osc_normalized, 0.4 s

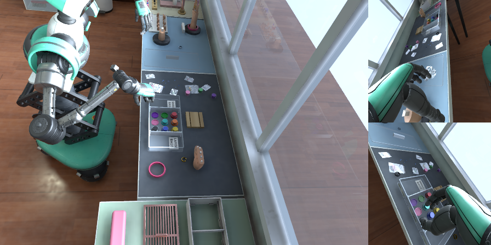R 454 -265 930, 0 0 -100, 79 61 0, 30, tips 16 24 124, 23 69 125, 6 70 125, -10 40 66, -21 39 60. L 379 384 908, 0 0 -100, -53 85 0, 92, tips 15 12 123, 21 -90 126, 4 -99 126, -13 -91 122, -31 -95 107. Base. Camera 514 -1077 1827, 11 62 -78, 99 0 14

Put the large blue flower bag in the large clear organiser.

[0.000, 0.000, 0.000, 0.000, 0.000, 0.000, 0.36, 0.000, 0.000, 0.000, 0.000, 0.000, 0.000, 0.000, 0.000, 0.000, 0.000, 0.000, 0.000, 0.000, 0.000, 0.000, 0.326, -0.482, 0.051, -0.003, -0.002, 0.051, -0.91, 0.000, 0.000, 0.000, 0.000, 0.000, 0.000, 0.000, 0.000, 0.000, 0.000, 0.000, 0.000, 0.000, 0.000, 0.000, 0.000, 0.000, 0.000]
